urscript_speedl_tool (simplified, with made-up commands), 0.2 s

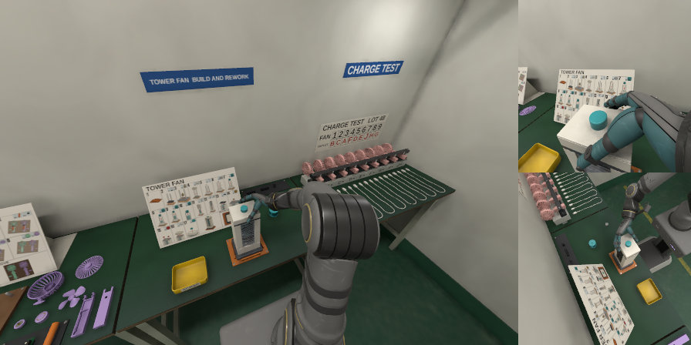R -55 520 443, -72 64 -28, -36 0 93, 81, tips 13 -10 103, 20 89 104, 6 90 105. Base. Camera 776, 0 60 80, 100 0 0

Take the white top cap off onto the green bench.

speedl(in_tool([0.001, -0.001, 0.002, 0.00, 0.00, 0.00]), a=5)
rq_move(0)
set_thumb([0.000, 0.010, 0.005])
set_index([0.000, -0.025, 0.005])
set_middle([0.003, -0.015, 0.000])
set_base([0.000, 0.000, 0.00])
